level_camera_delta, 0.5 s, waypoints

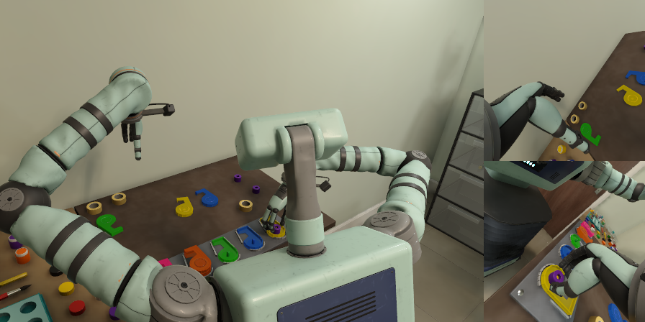R 134 654 819, 0 100 0, -76 0 -65, 30, tips 12 18 104, 18 61 105, 3 61 106. L -234 436 817, 0 100 0, 43 0 -90, 81, tips 13 10 103, 18 -89 104, 3 -90 105. Base. Camera 689, 3 49 87, 100 -6 0

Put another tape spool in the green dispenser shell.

R493473517500505500504t500498500i500502500m500502500 L500500500
